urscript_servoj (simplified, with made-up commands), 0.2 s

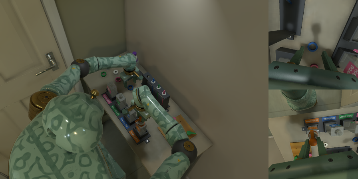R joints 78 -3 -88 83 -141 109 51, 394 91 1000, 1 1 -100, 0 100 1, 23. L joints 67 39 -82 54 102 -84 -56, 545 367 871, 0 0 -100, -99 10 0, 57. Torso joints 415. Base. Camera 20 -302 2025, 37 44 -82, 76 -65 -1
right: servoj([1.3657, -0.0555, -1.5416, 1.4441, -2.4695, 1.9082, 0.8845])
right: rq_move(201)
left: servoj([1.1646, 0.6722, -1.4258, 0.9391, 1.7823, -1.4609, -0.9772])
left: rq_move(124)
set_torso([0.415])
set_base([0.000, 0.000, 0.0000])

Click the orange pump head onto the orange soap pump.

right: servoj([1.3550, -0.0573, -1.5481, 1.4346, -2.4720, 1.8974, 0.8830])
right: rq_move(228)
left: servoj([1.1663, 0.6693, -1.4245, 0.9313, 1.7849, -1.4631, -0.9818])
set_base([0.000, 0.000, 0.0004])
